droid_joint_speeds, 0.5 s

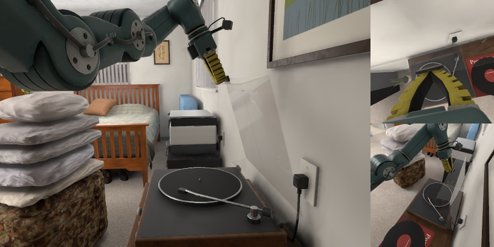R joints 19 57 38 23 -26 -106 -119, 499 -334 419, 0 -45 -89, -100 0 0, 0. Torso joints 405. Camera -190 -201 415, 98 -4 -17, -4 -100 -2

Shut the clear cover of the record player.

[-0.20, -0.42, 0.23, 0.24, -0.13, -0.09, 0.12, 0.99, 0.000]
